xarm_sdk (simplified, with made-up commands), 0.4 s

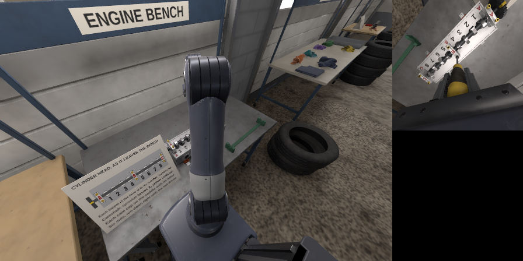R 466 -277 329, 0 1 -100, 46 89 1, 33. Base. Head -40 48. Camera 1 102 778, 51 -43 -74, -65 -76 0
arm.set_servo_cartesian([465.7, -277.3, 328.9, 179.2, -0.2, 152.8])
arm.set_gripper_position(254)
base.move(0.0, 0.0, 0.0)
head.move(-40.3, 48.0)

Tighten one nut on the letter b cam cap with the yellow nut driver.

arm.set_servo_cartesian([465.8, -277.6, 328.3, 179.5, 0.1, 152.8])
arm.set_gripper_position(346)
base.move(0.0, 0.2, 0.0)
head.move(-40.2, 48.0)
